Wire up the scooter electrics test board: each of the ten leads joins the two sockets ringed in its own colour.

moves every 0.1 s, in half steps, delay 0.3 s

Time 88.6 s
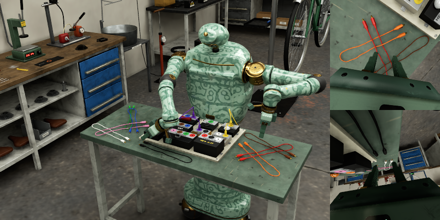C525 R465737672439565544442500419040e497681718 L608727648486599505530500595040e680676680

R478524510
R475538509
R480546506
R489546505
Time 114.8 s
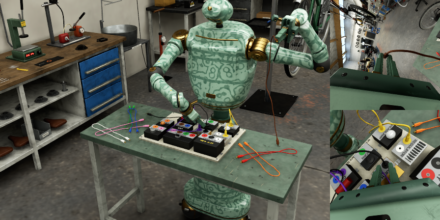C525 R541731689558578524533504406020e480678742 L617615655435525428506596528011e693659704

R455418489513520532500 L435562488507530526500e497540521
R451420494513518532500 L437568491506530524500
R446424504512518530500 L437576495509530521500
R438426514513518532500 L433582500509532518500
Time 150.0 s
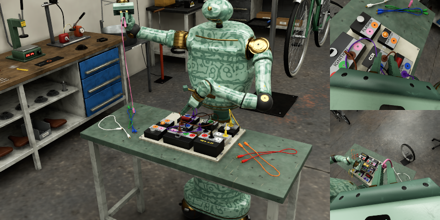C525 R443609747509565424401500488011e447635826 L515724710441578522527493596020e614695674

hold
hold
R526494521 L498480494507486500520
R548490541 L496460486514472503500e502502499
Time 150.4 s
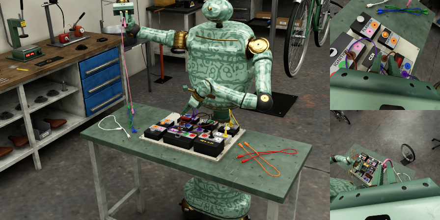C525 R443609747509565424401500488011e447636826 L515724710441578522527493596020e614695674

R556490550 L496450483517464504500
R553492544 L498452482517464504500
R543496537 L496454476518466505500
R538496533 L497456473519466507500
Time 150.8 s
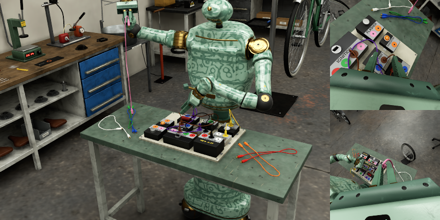C525 R449608753509564424401500488011e448636828 L515718708438576519514487598040e615695674

R532498527 L501458473519468507500
R530498524 L505460471520468506500
R524498518 L509462466520468506500
R516500514 L510466465520470506500
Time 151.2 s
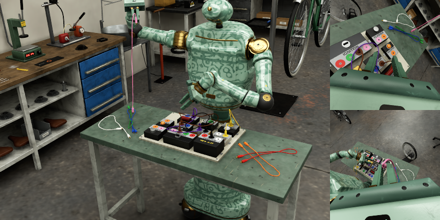C525 R458607760509564424401500488011e450637833 L514709703431572512489474596040e615694673

R507510507 L515470464522470507500
R504524502 L519472464523470509500
R503546501 L524474463524470508500
R503560501 L525478462523470506500
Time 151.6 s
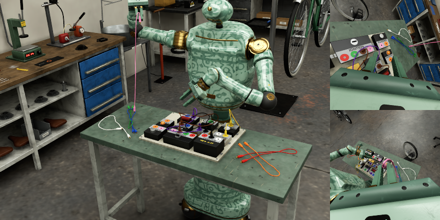C525 R462607764509564424401500488011e451637835 L516701695426567506469459586040e619693672

R501556502 L528482463524470508500
R501544502 L531486463524472508500
R500524500 L533488462525472510500
L531488463527474509500
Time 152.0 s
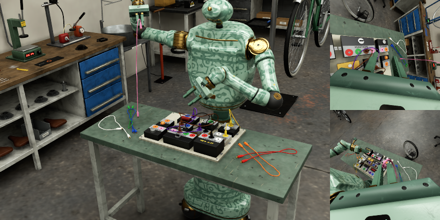C525 R463617764509564424401500488011e456642844 L521696687422563500454444569040e626693671

R500500500 L534490464526474507500e542504513
L535492466526474507500e543502515
Re498504497 L536494467527474509500e546500513
L537494464527476509500e545496511
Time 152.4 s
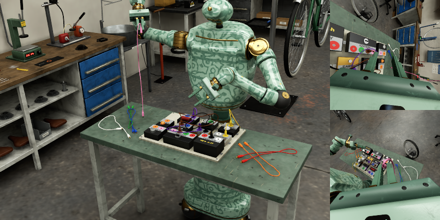C525 R463622764509564424401500488011e460644850 L527694679419558495446429546040e635693673

L537496464529476508500
L538496466529476508500
L539496468530476509500
L539496468530476509500
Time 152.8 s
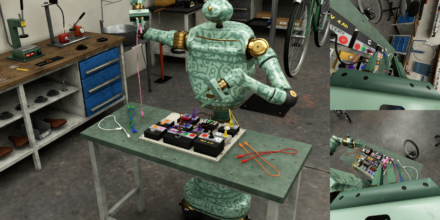C525 R463622764509564424401500488011e459644849 L535692672417555491444419520040e645693676

L539498468530478506500
L539500468530478506500
L540500469530478506500
L541500471530480506500
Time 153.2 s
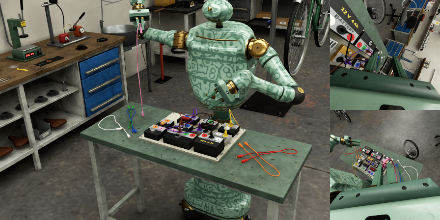C525 R463622764509564424401500488011e459644849 L543692665416553489448415492040e655690679

L540502469530480506500
L540502469532478505500
L540502469532478505500
L540502469532480505500
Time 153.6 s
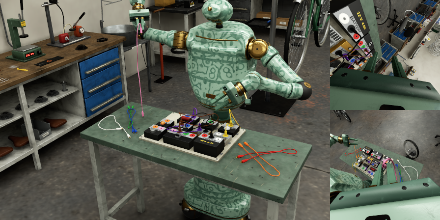C525 R463622764509564424401500488011e459644849 L552692658415552487455418464040e664686681

L540504469532480505500e528476513
L541504471531480504500e528476513
L541504471531480504500
L541504471532480505500
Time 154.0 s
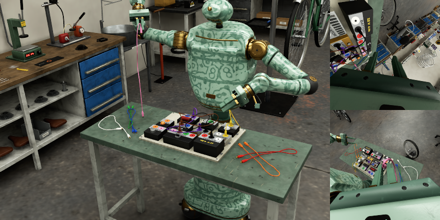C525 R463622764509564424401500488011e459644849 L560693652415551486466428439040e672680684

L541504471534480504500
L541506471533482503500
L541506471533482503500
L541506471533480503500
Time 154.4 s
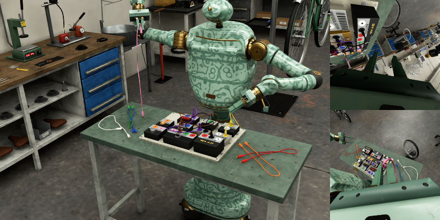C525 R463622764509565424401500488011e459644849 L569694646416552486479445419040e678674687

L539506472533480503500e512480507
L539508472533480503500e509486506
L539510472532480501500e508486505
L540510469532480501500
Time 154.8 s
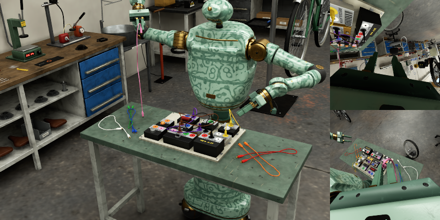C525 R463622764509565424401500488011e459644849 L578695639417554487493466406040e682668688

L537508469532480501500
L533508474529482500500
L521506484517488501500
hold
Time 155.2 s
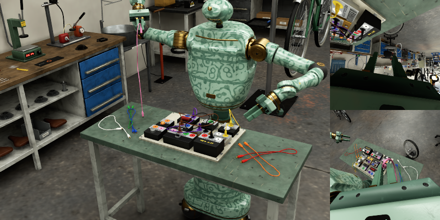C525 R463622764509565424401500488011e460644850 L586697633418556488507490401040e683665689

hold
hold
hold
R500500500
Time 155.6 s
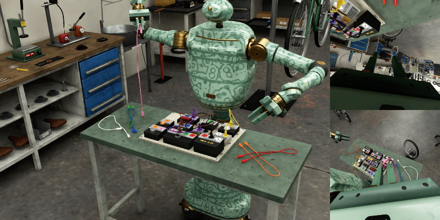C525 R463622764509565424401500488011e459644850 L589698630419557488514500401040e684663689

R497500499
hold
R498500501
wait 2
R507502486500496500500 L500524500
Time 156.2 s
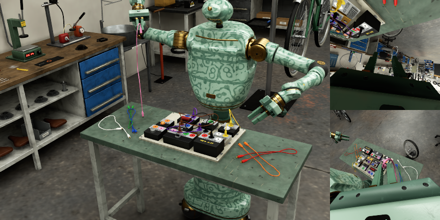C525 R462622764509565424401500488011e459644850 L589698630419557488514500401040e684663689

R513508468501490502500 L499550498
R519518452504486502500 L501574497
R523526440505482504500 L501590497
R526542430506478506500 L502600499
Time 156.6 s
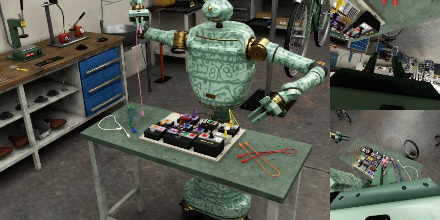C525 R463622763510565424401500487011e459644849 L589700630419557488514500401040e683664689

R529558427504474507500 L502600499
R526574430506472506500 L501588502
R522582438506470506500 L501572502
R520590446506472506500 L500552500501500497500
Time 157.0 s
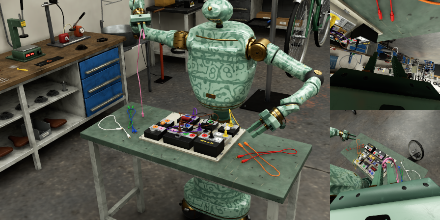C525 R467628751518568429403498474011e454642841 L589718630418557489514500401040e680676691

R517594453506472506500 L500536500
R514596460506472506500 L502518499
R513598461506472506500 L503508501500500500500
R512600464507472507500
